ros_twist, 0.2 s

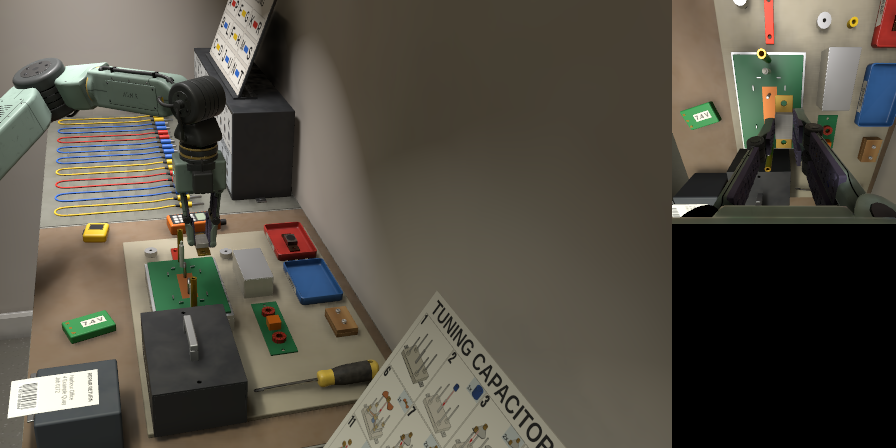R 636 37 152, 1 1 -100, 100 0 1, 21. Base. Camera 473 -1078 750, 31 84 -45, 95 -31 7

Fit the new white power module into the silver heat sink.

twist: {linear: {x: -0.094, y: -0.009, z: -0.111}, angular: {x: 0.00, y: 0.00, z: 0.00}}
gripper: {position: 0.012}
cmd_vel: {linear: {x: 0.000, y: 0.000}, angular: {z: 0.00}}
